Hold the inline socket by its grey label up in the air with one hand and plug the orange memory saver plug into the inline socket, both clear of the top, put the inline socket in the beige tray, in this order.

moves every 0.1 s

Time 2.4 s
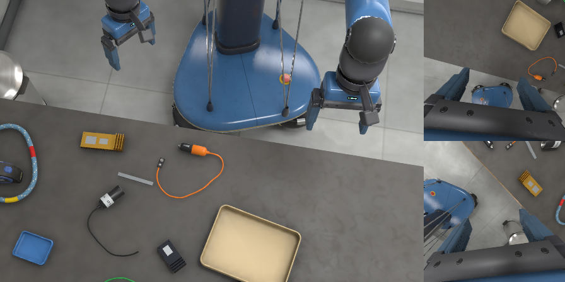C569 R454764408500599485429489430094e488729485 L560742352495597476400497507094e577712440

hold
B501500499
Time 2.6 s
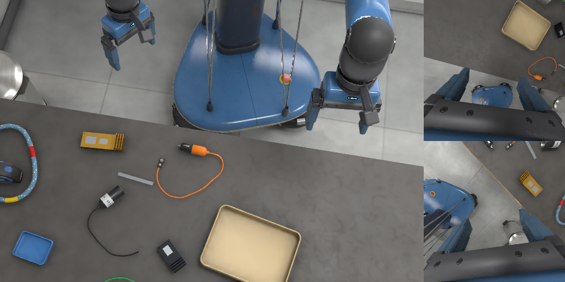C569 R454764408500599485429489430094e488729485 L560742352495597476400497507094e577712440

B505501497
L500500500 B510501493
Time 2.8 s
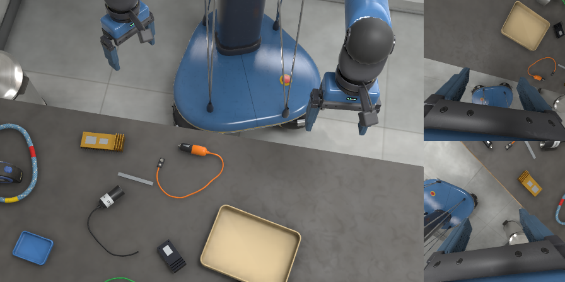C569 R454764407500599485429489431094e488729484 L559741351495597476400497508094e577712439

B515502489
B519502487
